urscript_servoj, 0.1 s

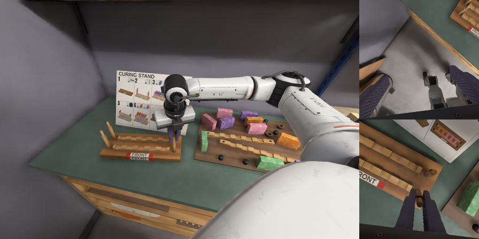R joints 82 55 -84 114 -106 90 79, 465 -255 108, 19 -7 -98, -34 -94 0, 14. L joints 144 27 -127 72 -44 99 -146, 480 215 404, 0 0 -100, 0 -100 0, 128. Torso joints 384. Base. Head -36 40. Camera 139 -50 533, 62 -45 -64, -59 -81 0
servoj([1.4316, 0.9580, -1.4587, 1.9927, -1.8491, 1.5629, 1.3705]) # right
rq_move(226) # right
servoj([2.5093, 0.4670, -2.2095, 1.2612, -0.7755, 1.7326, -2.5556]) # left
rq_move(0) # left
set_torso([0.384])
set_base([0.000, 0.000, 0.0000])
set_head([-0.6267, 0.6967])

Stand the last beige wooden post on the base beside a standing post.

servoj([1.4150, 0.9525, -1.4678, 1.9869, -1.8672, 1.5493, 1.3736]) # right
rq_move(255) # right
set_base([0.000, 0.000, -0.0001])
